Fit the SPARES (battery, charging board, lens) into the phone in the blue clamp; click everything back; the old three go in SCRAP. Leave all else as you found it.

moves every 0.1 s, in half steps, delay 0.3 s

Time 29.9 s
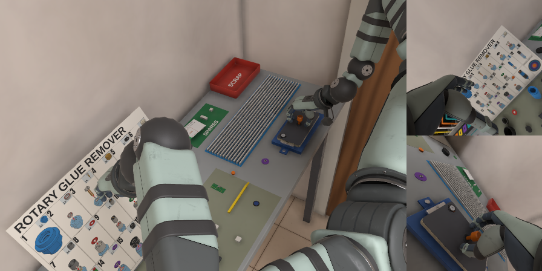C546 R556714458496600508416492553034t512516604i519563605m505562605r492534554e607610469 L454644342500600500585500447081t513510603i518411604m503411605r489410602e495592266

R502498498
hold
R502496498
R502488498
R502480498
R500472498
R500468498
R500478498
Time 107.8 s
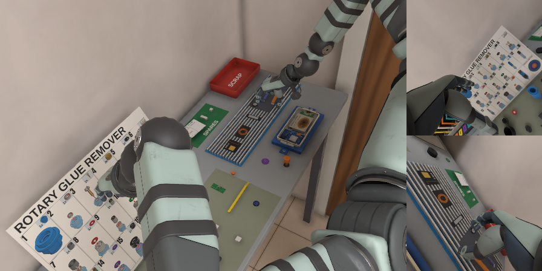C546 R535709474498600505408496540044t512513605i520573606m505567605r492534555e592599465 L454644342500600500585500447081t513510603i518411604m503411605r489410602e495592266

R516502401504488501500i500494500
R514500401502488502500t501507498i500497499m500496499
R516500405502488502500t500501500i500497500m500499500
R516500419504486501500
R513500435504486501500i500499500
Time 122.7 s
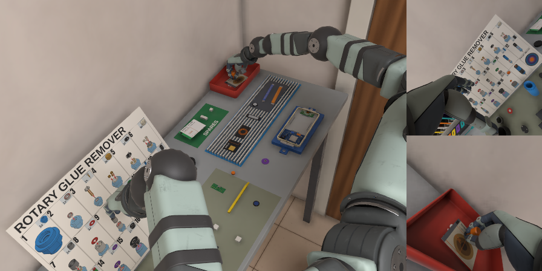C546 R507720531495600507429491569000t512536604i521548605m506543604r492536547e569645460 L454658342500600500585500447081t513510603i518411604m503411605r489410602e495607266

R511514492521502521500
R512514490525500524500
R511516492525500524500
R511516492525500526500
R511516492523500524500
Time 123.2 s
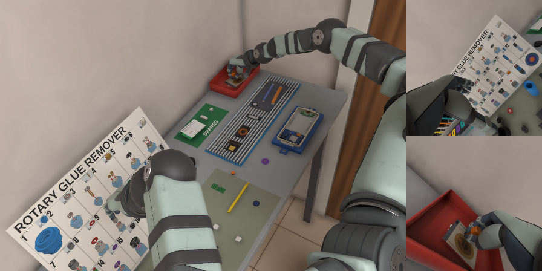C546 R508720531484597518431477568000t513536603i521548605m506544604r492536547e572640462 L454658342500600500585500447081t513510603i518411604m503411605r489410602e495607266

R511514494514500514500
R507512497t503508497m499497499
R506506499500500500500
R504498499498500498500
R502488500490500488500
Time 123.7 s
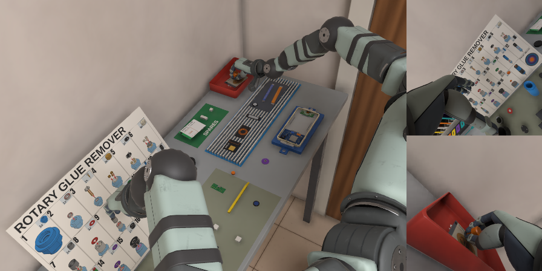C546 R508720530467588535438452562000t513537603i521549605m506545605r492536547e576641464 L454658342500600500585500447081t513510603i518411604m503411605r489410602e495607266

R500480502479498479500
R498476502473500474500
R495476503473500474500
R495480503475500474500
R497486504477500475500t502505498i498493497m501500500
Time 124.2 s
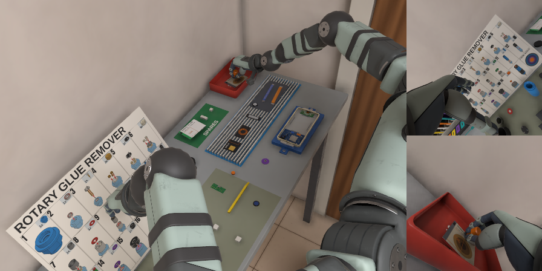C546 R508718530477594525433466565000t513536604i521548605m505544604r492536547e576637464 L454658342500600500585500447081t513510603i518411604m503411605r489410602e495607266

R500490500484500484500
hold
R503498496t502506498i498494498
hold
hold
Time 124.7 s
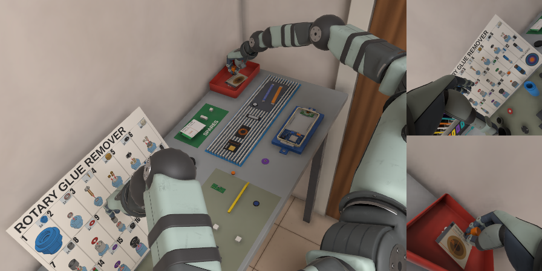C546 R508714531496600506429493570000t513535604i520548605m505544604r492536547e570637461 L454658342500600500585500447081t513510603i518411604m503411605r489410602e495607266

hold
hold
R502498498
R501490496500498500500t502507498i499493498m499499500
R499476492500492500500t502508498
R493466479502488500500
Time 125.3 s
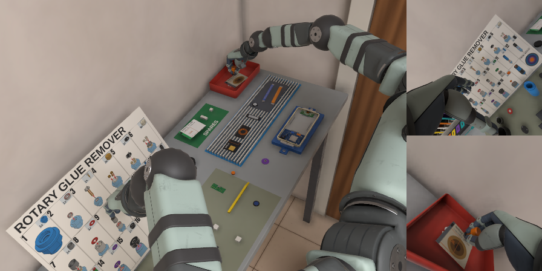C546 R508714531496600507429492570000t513535604i520548605m506544604r492536547e570637461 L454658342500600500585500447081t513510603i518411604m503411605r489410602e495607266

R480462457502488500500t502507498i498494498
R463468434500488500500
R453482417500488500500
R449492406500488500500e479466481
R447496403500488500500e475474478
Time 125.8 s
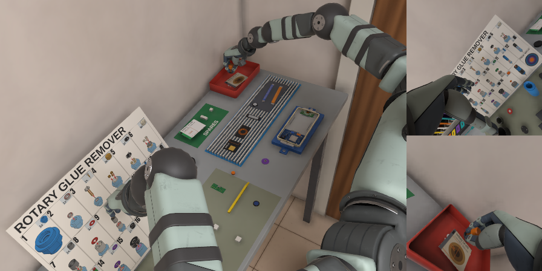C546 R504707525495600507423492564000t513535604i520548605m505544605r492536547e570629461 L454658342500600500585500447081t513510603i518411604m503411605r489410602e495607266

R447498405500488500500e473480476
R447498405500486500500e466486473
R449498406500486500500
R447498403500488500500
R447498403500488500500
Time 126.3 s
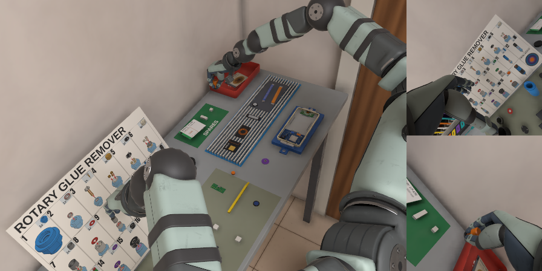C546 R490706499494600507416492554000t513535604i520548605m505544605r492536547e565619455 L454658342500600500585500447081t513510603i518411604m503411605r489410602e495606266

R449498406500488500500
R454502415500488500500
R462510430500488500500
R475518452500488502500
R486522472500488502500
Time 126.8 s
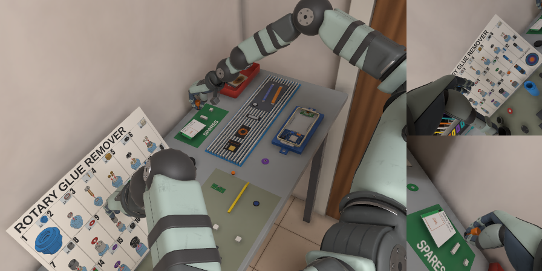C546 R475706474494600507410492544000t513535604i520548605m505544605r492536547e555615446 L454658342500600500585500447081t513510603i518411604m503411605r489410602e495606266

R496520487500490500500
R501514494t501506498m501500500
R502506498
hold
hold
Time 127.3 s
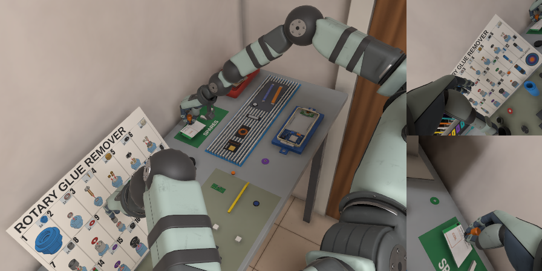C546 R469711464494600506406492534000t513535604i520548605m505544605r492536547e550619441 L454658342500600500585500447081t513510603i518411604m503411605r489410602e495606266

hold
hold
hold
R504498503t501507497m500499499
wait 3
R504506503500498500500t502508497i499493497
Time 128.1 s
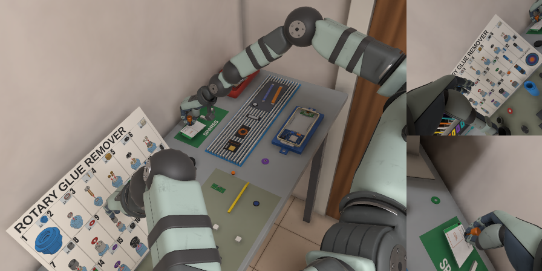C546 R469711464493600506406492534000t512535604i520548605m505544605r492536547e549620441 L454658342500600500585500447081t513510603i518411604m503411605r489410602e495606266

R505514505500494500500
R505520507500494500500t502509497i499493497m500498499
R505522507500494498500
R505518505
R504512503t502509497
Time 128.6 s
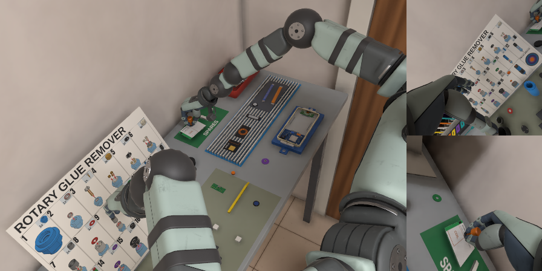C546 R470714465493600506406492532000t512535604i520547605m505544605r492536547e550621442 L454658342500600500585500447081t513510603i518411604m503411605r489410602e495606266

R504510501i498492497
R504510501t502510496
R502508500
R502508500
hold
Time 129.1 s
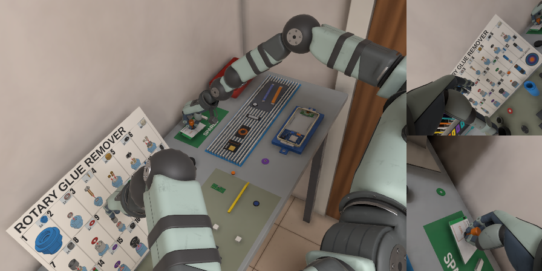C546 R470718466494600506405493530000t512535604i521547605m506544604r492536547e549625442 L454658342500600500585500447081t513510603i518411604m503411605r489410602e495606266

R504508499500500500500
hold
hold
hold
R504510501
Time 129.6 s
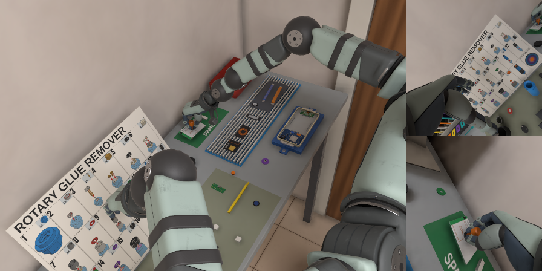C546 R470718466493600506405492530000t512535604i521547605m506544604r492536547e549626442 L454658342500600500585500447081t513510603i518411604m503411605r489410602e495606266

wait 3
Rt503510497
hold
hold
R502502500
R502492500
R502482500
R502476498
R504476499
R504480499
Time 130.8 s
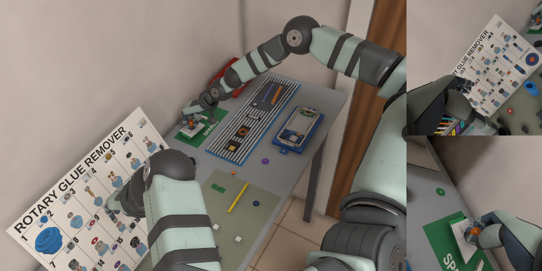C546 R470718466494600506405492530000t513536604i521547605m506544604r492536547e549626442 L453658342500600500585500447081t513510603i518411604m503411605r489410602e495606266

hold
R502496500
hold
hold
hold
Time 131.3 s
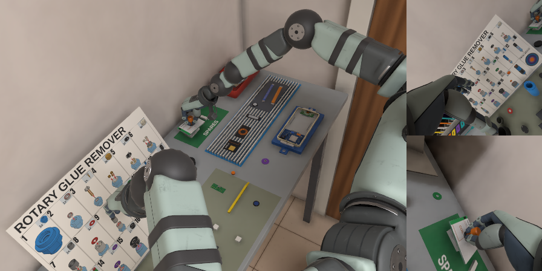C546 R470714466494600506405492530000t513536604i521547605m506544604r492536547e550622442 L454658342500600500585500447081t513510603i518411604m503411605r489410602e495606266

hold
hold
R502494500 L502494500
R502482500t504510496e501490504 L502482500e498484502
R504464501e501474504 L504464501e498466502
R504452501e500460500 L506452501e499456504
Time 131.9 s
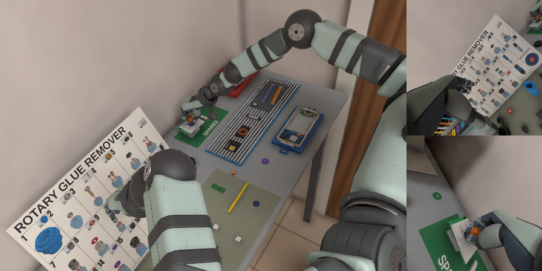C546 R470714466494600506405492530000t513536604i521547605m506544604r492536547e550622442 L454658342500600500585500447081t513510603i518411604m503411605r489410602e495606266

R504452499e498460498 L506452499e499456504
R502452498e498462500 L502452500e499456504
R502458500e498466500 L502460500e497460504
R504472503e496476499 L502472500e496466501
R504486501 Le496480501
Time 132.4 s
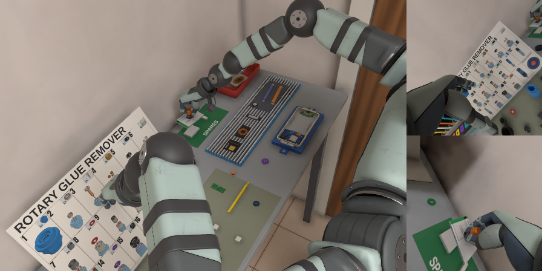C546 R470704466494600506405492530000t513536604i521548605m506544604r492536547e550613443 L454648342500600500585500447081t513510603i518411604m503411605r489410602e495598266

hold
hold
hold
hold
hold
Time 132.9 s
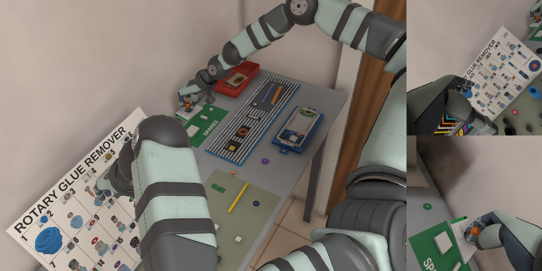C546 R470698466494600506405492530000t513536604i521548605m506544604r492536547e550606443 L454643342500600500585500447081t513510603i518411604m503411605r489410602e495591266

R516500498
R535502499500498500500
R555504498500496500500
R571506496500496500500
R589510497500496500500
R600510494
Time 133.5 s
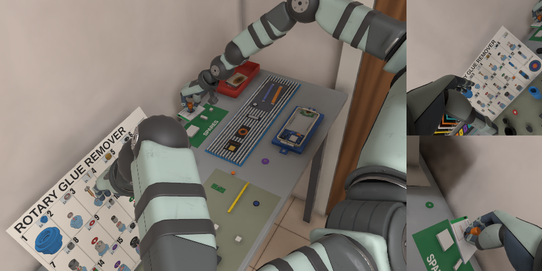C546 R473699466494600506405493529000t513536604i521548605m506544604r492536547e552605444 L453643342500600500585500447081t513510603i518411604m503411605r489410602e495591266

R604512495500496500500
R606512495502496500500
R606512495
R604512495500496500500e560496535
R606512495e566502536
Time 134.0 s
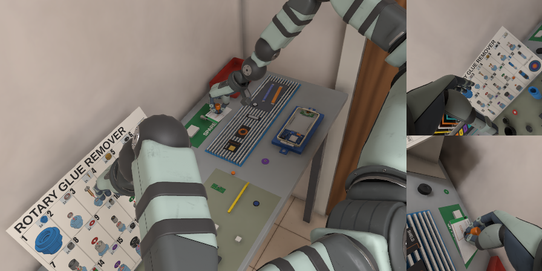C546 R497701464494600506404492526000t513536604i521548605m506544604r492536547e563597451 L454643342500600500585500447081t513510603i518411604m503411605r489410602e495591266

R604512495500496500500
R606514495
R606514495500496500500
R606512495
R604512495500496498500
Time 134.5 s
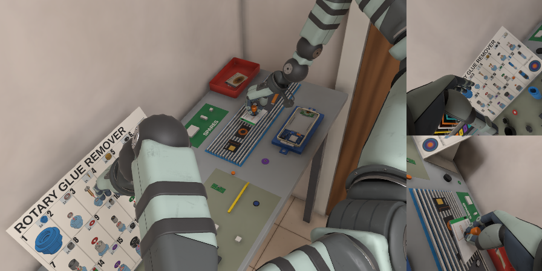C546 R525705463493600506403492522000t513536604i521548605m506544604r492536547e581595460 L454643342500600500585500447081t513510603i518411604m503411605r489410602e495591266

R590512495
R572514494502496500500
R549514497502496500500
R531516496
R516514498500498500500
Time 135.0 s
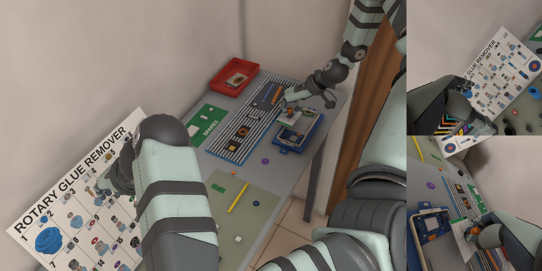C546 R552708462493600506402492520000t513536604i521548605m506544604r492536547e600598466 L454642342500600500585500447081t513510603i518411604m503411605r489410602e495591266

R506510499
hold
Rt502509497i497491497
R502498498
hold
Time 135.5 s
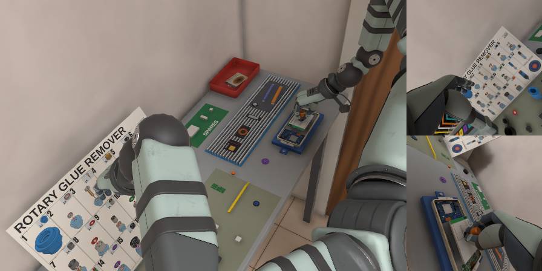C546 R559712461492599506402491517000t513536604i521548605m506544604r492536547e606603468 L454643342500600500585500447081t513510603i518411604m503411605r489410602e495591266

hold
hold
hold
hold
hold
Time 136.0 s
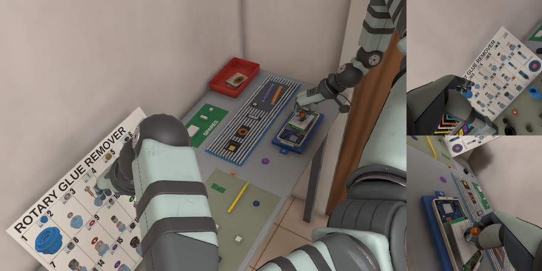C546 R560712461492599506402491517000t513535604i520548605m505544604r492536547e606603468 L454643342500600500585500447081t513510603i518411604m503411605r489410602e495591266

R501498496
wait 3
R502504498498492498500
R502508498496486497500
R500508498498490498500
R500506498500496500500
R502504498
